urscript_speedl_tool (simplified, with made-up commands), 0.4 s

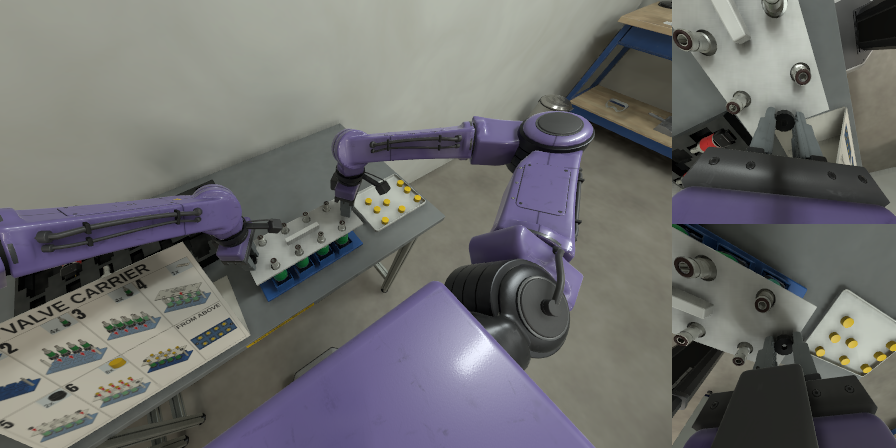R 33 539 419, 0 100 0, 32 0 95, 26. L -213 539 256, 0 100 0, -1 0 -100, 26. Base. Head -33 56. Camera 668, 0 83 56, 100 0 0

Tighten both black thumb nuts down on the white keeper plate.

right: speedl(in_tool([0.000, 0.000, 0.001, 0.00, -0.01, 2.23]), a=5)
right: rq_move(254)
left: speedl(in_tool([0.000, 0.000, 0.000, -0.01, 0.00, 2.23]), a=5)
left: rq_move(255)
set_base([0.000, 0.000, 0.000])
set_head([0.00, 0.00])
